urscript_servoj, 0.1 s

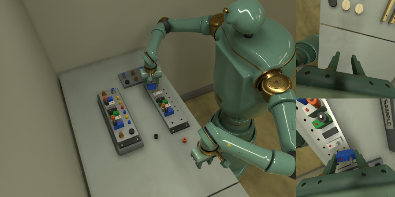R joints 83 45 -81 108 113 -110 13, 474 -205 893, 1 0 -100, 99 -11 1, 51. L joints 78 73 -61 116 132 -125 2, 424 367 982, 0 0 -100, 99 11 0, 36. Torso joints 291. Camera 722 759 1920, -15 -64 -75, -96 28 -5
servoj([1.4401, 0.7933, -1.4161, 1.8781, 1.9720, -1.9170, 0.2303]) # right
rq_move(137) # right
servoj([1.3618, 1.2695, -1.0686, 2.0212, 2.3000, -2.1792, 0.0276]) # left
rq_move(172) # left
set_torso([0.291])

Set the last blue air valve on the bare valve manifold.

servoj([1.4090, 0.8098, -1.4081, 1.9305, 1.9606, -1.9198, 0.1084]) # right
rq_move(159) # right
